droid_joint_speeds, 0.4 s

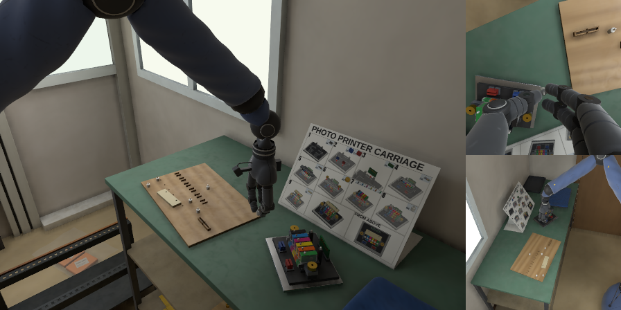R joints 32 137 -92 97 -35 33 78, 5 -1003 127, 4 -1 -100, 98 -19 4, 2, tips 0 -14 176, 15 12 179, -15 8 177. Torso joints 626. Base. Camera -692 -567 736, 79 -39 -47, -45 -89 -1

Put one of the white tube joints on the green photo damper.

[-0.18, 0.02, -0.27, -0.16, 0.38, 0.27, -1.24, 1.00, 0.000, 0.000, 0.000, 0.000, 0.000, 0.000, 0.000, 0.000, 0.000, 0.000, 0.000, 0.000, 0.000]
